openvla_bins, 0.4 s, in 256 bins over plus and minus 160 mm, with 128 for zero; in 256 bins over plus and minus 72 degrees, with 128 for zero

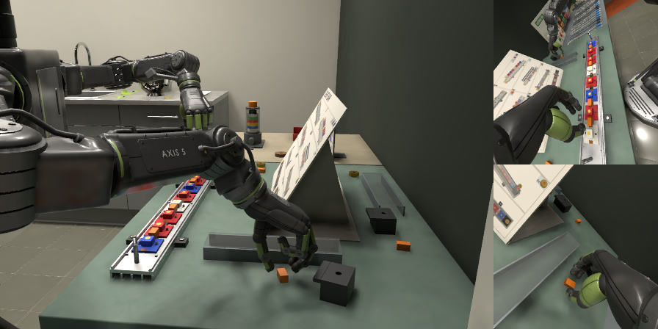R 58 162 658, 1 96 27, 99 -5 15, 26, tips 15 26 124, 23 67 125, 6 68 125, -10 40 66, -21 39 60. L -152 -70 1098, -1 96 30, -37 -28 89, 26, tips 15 -27 125, 24 -67 125, 6 -68 126, -10 -40 66, -21 -39 59. Base. Camera 368, 0 -96 -28

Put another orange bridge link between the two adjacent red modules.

128 139 131 128 128 128 70 128 128 128 128 128 128 128 128 128 128 128 128 128 128 128 128 128 128 128 128 128 67 128 128 128 128 128 128 128 128 128 128 128 128 128 128 128 128 128 128
